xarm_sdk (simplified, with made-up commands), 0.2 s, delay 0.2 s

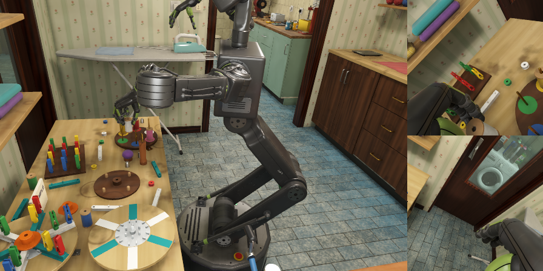R 287 -400 1206, 0 0 -100, 100 0 0, 96, tips 15 -12 123, 21 106 124, 4 106 125, -13 107 122, -28 104 102. L 423 162 931, 0 0 -100, -100 -3 0, 21, tips 15 -28 124, 24 -65 126, 6 -63 124, -10 -43 56, -22 -41 51. Base. Camera 99 1139 1437, 3 -87 -49, -100 -6 5
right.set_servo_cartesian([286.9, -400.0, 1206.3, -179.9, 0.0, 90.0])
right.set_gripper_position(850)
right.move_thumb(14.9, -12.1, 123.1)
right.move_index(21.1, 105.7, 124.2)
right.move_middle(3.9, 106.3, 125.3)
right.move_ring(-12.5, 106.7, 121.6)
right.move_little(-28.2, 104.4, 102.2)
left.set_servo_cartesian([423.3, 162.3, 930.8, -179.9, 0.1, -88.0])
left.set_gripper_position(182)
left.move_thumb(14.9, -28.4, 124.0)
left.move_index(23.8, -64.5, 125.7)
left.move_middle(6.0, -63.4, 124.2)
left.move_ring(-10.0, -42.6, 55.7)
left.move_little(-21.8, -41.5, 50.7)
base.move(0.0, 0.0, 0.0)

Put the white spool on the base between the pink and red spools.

right.set_servo_cartesian([286.9, -400.6, 1206.2, -180.0, -0.1, 90.0])
left.set_servo_cartesian([409.5, 64.0, 941.5, -179.8, 0.0, -90.8])
left.set_gripper_position(52)
left.move_thumb(17.0, -38.4, 122.1)
left.move_index(22.7, -57.9, 123.9)
left.move_middle(6.0, -60.9, 123.2)
left.move_ring(-10.1, -42.8, 55.5)
left.move_little(-21.1, -41.5, 51.6)
base.move(0.1, 0.0, 0.0)
